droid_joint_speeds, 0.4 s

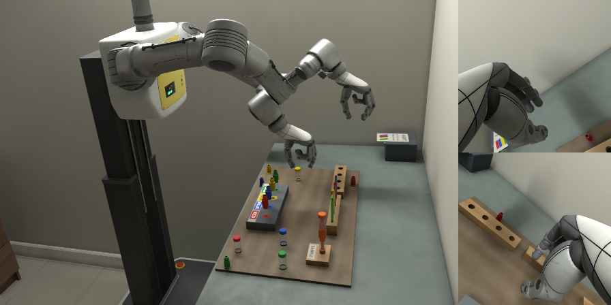R joints 98 45 -112 111 -134 53 -75, 578 -102 152, 0 1 -100, 100 9 0, 23, tips 14 23 134, 16 79 136, 7 47 80, -11 44 71. L joints 53 17 -35 92 19 -96 49, 740 61 257, 0 0 -100, -100 0 0, 30, tips 15 -28 134, 26 -73 135, 7 -74 135, -11 -44 71. Torso joints 851. Camera 770 -1354 793, -29 86 -42, 95 28 -10

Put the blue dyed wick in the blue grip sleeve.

[0.05, -0.04, -0.07, -0.40, 0.26, -0.22, -0.24, 0.82, 0.000, 0.002, -0.001, 0.001, -0.007, -0.002, 0.001, 0.000, 0.001, 0.000, 0.000, 0.003, 0.00, 0.00, 0.00, 0.00, 0.00, 0.00, 0.00, 0.72, 0.000, 0.000, 0.000, 0.000, 0.000, 0.000, 0.000, 0.000, 0.000, 0.000, 0.000, 0.000, -0.001]
